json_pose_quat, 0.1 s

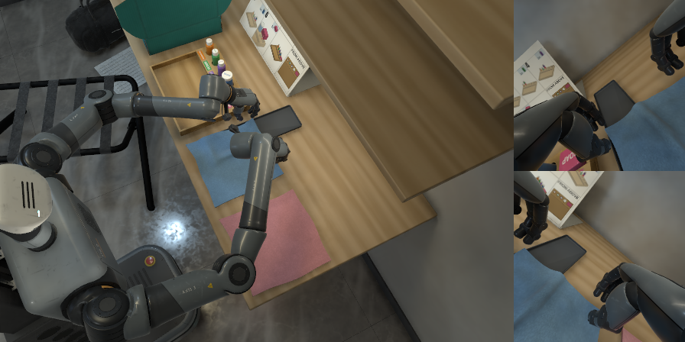R 683 5 63, 0 0 -100, 99 -11 0, 25, tips 17 26 124, 25 67 124, 6 67 124, -13 40 67. L 700 188 66, 0 0 -100, -100 10 0, 24, tips 17 -27 124, 25 -67 125, 6 -67 125, -13 -40 66. Base. Camera 293 -452 1207, 25 35 -90, 83 -55 2
{"right": {"position": [0.683, 0.005, 0.063], "rotation": [0.001, -0.744, -0.668, -0.001], "gripper": 0.025, "thumb": [0.017, 0.026, 0.124], "index": [0.025, 0.067, 0.124], "middle": [0.006, 0.067, 0.124], "ring": [-0.013, 0.040, 0.067]}, "left": {"position": [0.700, 0.188, 0.066], "rotation": [0.001, 0.671, -0.741, -0.001], "gripper": 0.024, "thumb": [0.017, -0.027, 0.124], "index": [0.025, -0.067, 0.125], "middle": [0.006, -0.067, 0.125], "ring": [-0.013, -0.040, 0.066]}, "base": [0.000, 0.000, 0.000]}

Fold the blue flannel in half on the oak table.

{"right": {"position": [0.687, -0.020, 0.061], "rotation": [-0.002, -0.755, -0.655, 0.003], "thumb": [0.017, 0.025, 0.124]}, "left": {"position": [0.711, 0.163, 0.065], "rotation": [0.001, 0.658, -0.753, -0.002], "thumb": [0.016, -0.027, 0.124]}, "base": [-0.004, 0.000, 0.028]}
